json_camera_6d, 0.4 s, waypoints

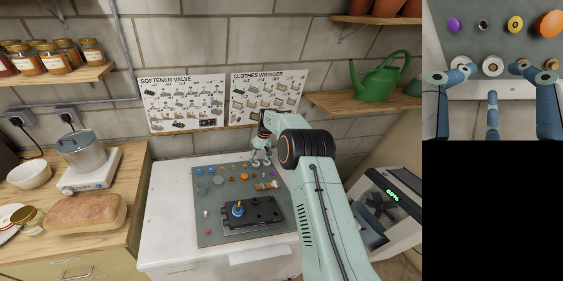R 248 91 888, 0 77 63, -93 -23 28, 55, tips 0 -36 147, 31 18 147, -31 18 147. Base. Camera 704, 0 -78 -63
{"arm": {"position": [0.248, 0.091, 0.888], "rotation": [-0.363, 0.590, -0.722, -0.932, -0.231, 0.280], "gripper": 0.055, "thumb": [0.000, -0.036, 0.147], "index": [0.031, 0.018, 0.147], "middle": [-0.031, 0.018, 0.147]}, "base": [0.000, 0.000, 0.000]}

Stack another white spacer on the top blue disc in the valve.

{"arm": {"position": [0.247, 0.122, 0.912], "rotation": [-0.363, 0.591, -0.720, -0.932, -0.232, 0.279], "gripper": 0.056, "thumb": [0.000, -0.036, 0.147], "index": [0.032, 0.019, 0.147], "middle": [-0.032, 0.018, 0.147]}, "base": [0.000, 0.000, 0.000]}
